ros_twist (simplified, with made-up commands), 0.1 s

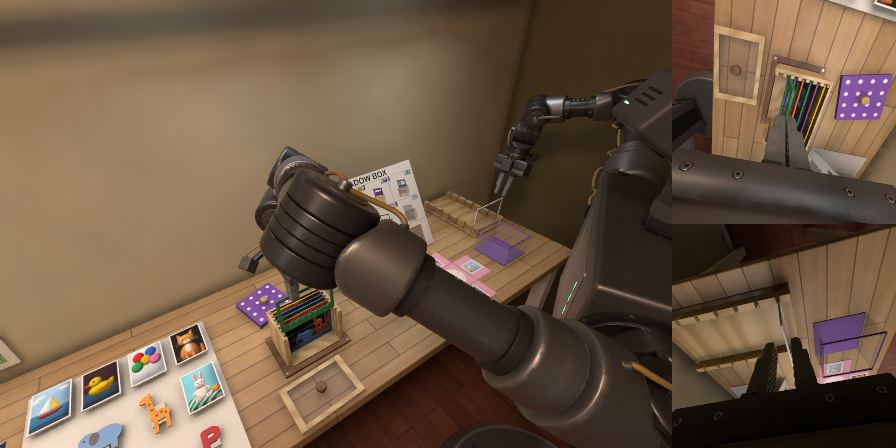R 351 -603 136, 11 27 -96, -93 38 0, 18. L 599 219 207, 0 0 -100, 93 -37 0, 1. Base. Camera 202 577 721, 50 -67 -55, -82 -57 -5

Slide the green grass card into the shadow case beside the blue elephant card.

right_twist: {linear: {x: 0.002, y: 0.001, z: -0.048}, angular: {x: 0.00, y: 0.00, z: 0.00}}
right_gripper: {position: 0.018}
left_twist: {linear: {x: 0.003, y: 0.007, z: -0.127}, angular: {x: 0.00, y: 0.00, z: 0.00}}
left_gripper: {position: 0.000}
cmd_vel: {linear: {x: 0.000, y: 0.000}, angular: {z: 0.00}}
